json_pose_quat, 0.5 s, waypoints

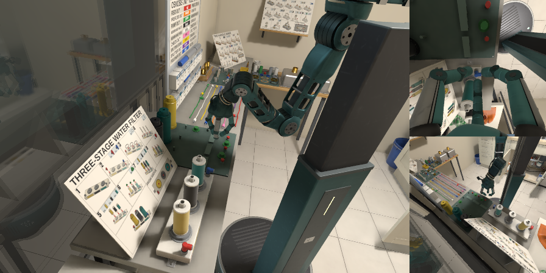R 149 330 176, -1 1 -100, -88 -47 1, 20, tips 0 -20 150, 14 8 148, -15 9 148. Base. Camera -564 664 697, 77 -30 -56, -31 -95 9
{"arm": {"position": [0.149, 0.330, 0.176], "rotation": [0.001, 0.857, -0.516, -0.007], "gripper": 0.020, "thumb": [0.000, -0.020, 0.150], "index": [0.014, 0.008, 0.148], "middle": [-0.015, 0.009, 0.148]}, "base": [0.000, 0.000, 0.000]}

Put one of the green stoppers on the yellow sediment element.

{"arm": {"position": [0.210, 0.268, 0.086], "rotation": [-0.001, 0.694, -0.720, -0.002], "gripper": 0.036, "thumb": [0.000, -0.026, 0.153], "index": [0.022, 0.013, 0.152], "middle": [-0.023, 0.014, 0.152]}}
